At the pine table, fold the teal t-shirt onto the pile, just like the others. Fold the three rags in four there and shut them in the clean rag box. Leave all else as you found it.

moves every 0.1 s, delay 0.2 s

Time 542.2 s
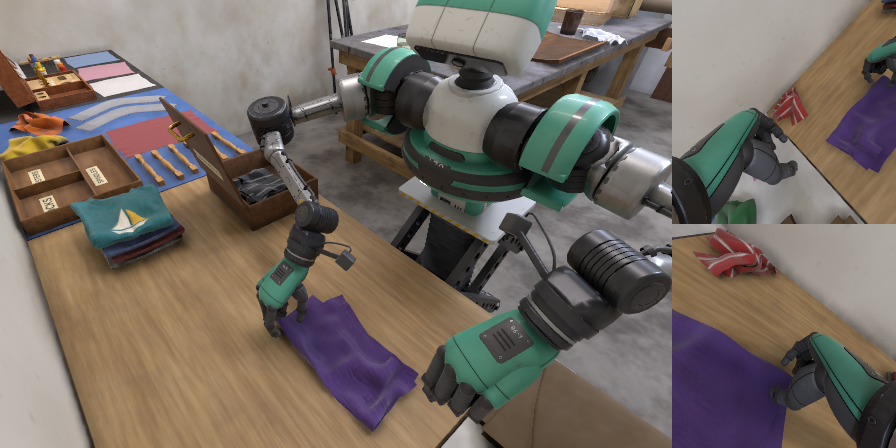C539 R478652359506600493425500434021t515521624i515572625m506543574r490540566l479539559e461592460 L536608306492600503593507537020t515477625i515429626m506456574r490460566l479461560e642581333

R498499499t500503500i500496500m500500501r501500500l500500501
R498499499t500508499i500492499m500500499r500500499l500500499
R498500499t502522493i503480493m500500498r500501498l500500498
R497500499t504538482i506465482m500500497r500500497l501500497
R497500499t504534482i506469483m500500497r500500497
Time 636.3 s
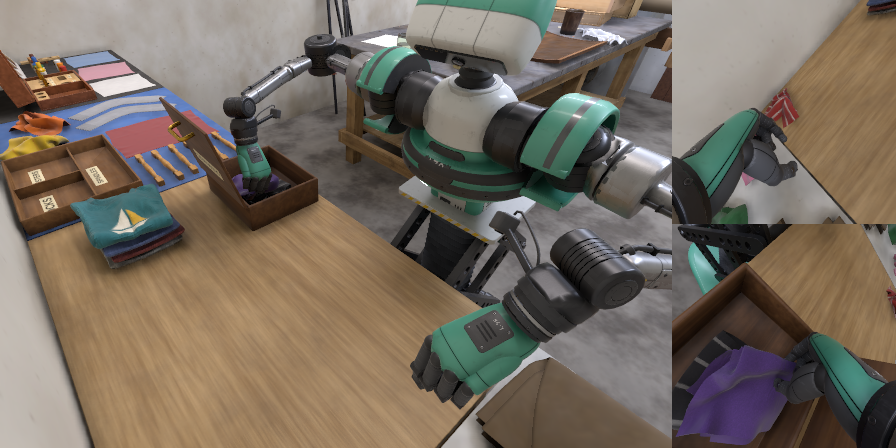C539 R442643466467592520561537430007t515531624i515563625m507543571r490541563l479539558e488575538 L534611311493600505594505533020t515478624i515429625m506457575r490460566l478461560e642581333

R504498506489506489500t500496500i500505500r500500502e509502506
R505498507488506489500m500500502
R508498507488506490500
R510498507488507490500
R511497505488507490500
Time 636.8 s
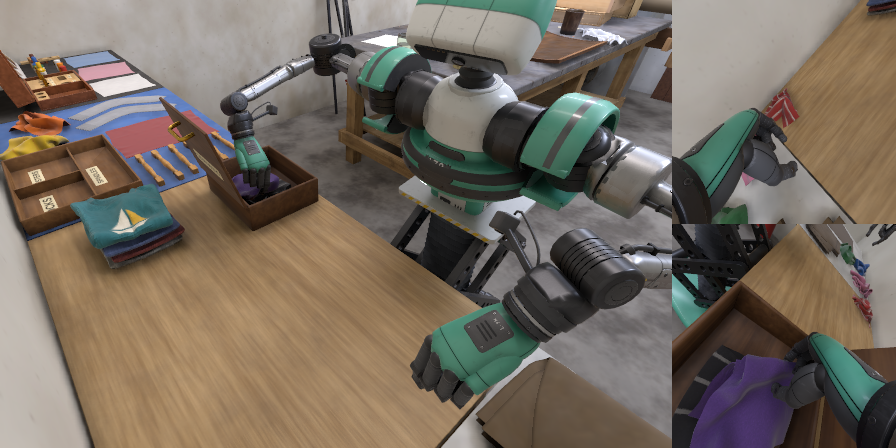C539 R445642468487599505559512420016t515525624i515569625m507543573r490540566l479539560e492576541 L534611311493600505594505533020t515478624i515429625m506457575r490460566l478461560e642581333

R511497504489505490500
R512499501490503490500t500505499i500496499r500500499l500500499
R513500498491501491500t501510498i501491498m500500497r500500497l501500498
R513500496492500492500t501516496i502485496l501500497
R512499494492499492500t502518494i503482494m500500497r500500497
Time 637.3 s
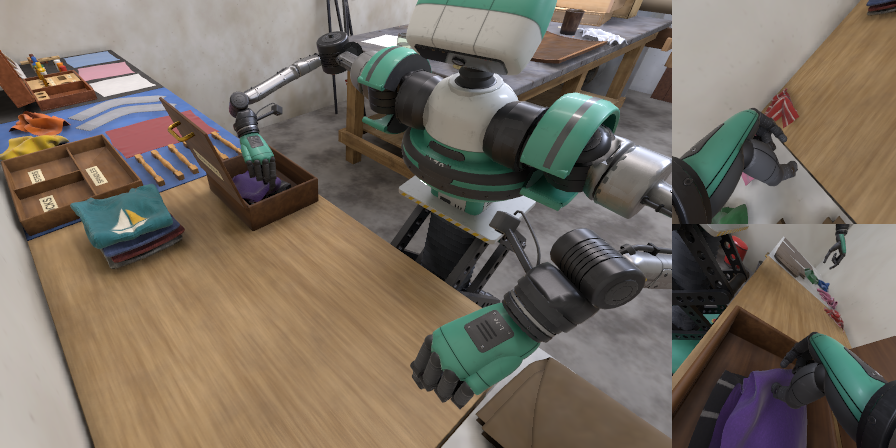C539 R451642469505599486552485416013t515527624i515567625m507543574r490540565l479539559e498575544 L534611311493600505594505533020t515478624i515429625m506457575r490460566l478461560e642581333

R511498491493499494500t499493502i499507502m499500503r500500503l500500502
R510496490495500496500t499496502i499504502m499500502r499500501l500500501
R507493493499499499500t499490504i498509504m500500503r499500503l500500502
R503491496502498501500t500500501i500500501m500500501r500500501
R500488499505498503500t500496501i499503501
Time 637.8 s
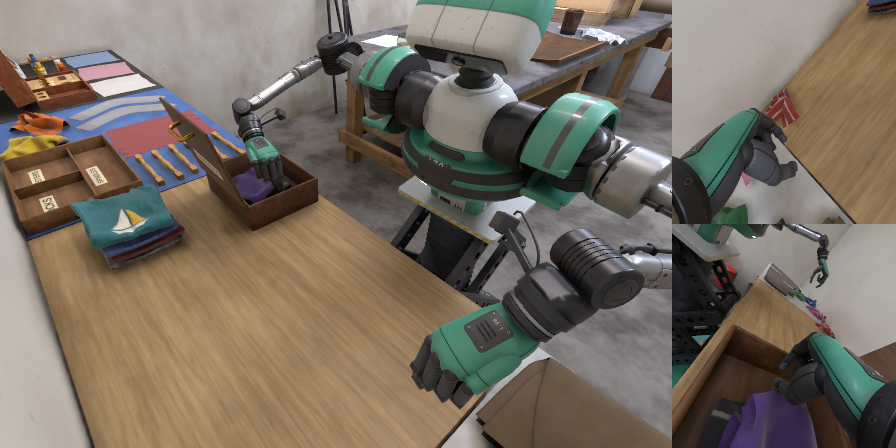C539 R458640465516596475550470419002t515534623i516560624m506543573r490540565l479539559e498576544 L534611311493600505594505533020t515478624i515429625m506457575r490460566l478461560e642581333

R498486500506497504500
R497484501507496504500i499502500
R497484500507496504500
R497484500507497505500
R497485501507497506500
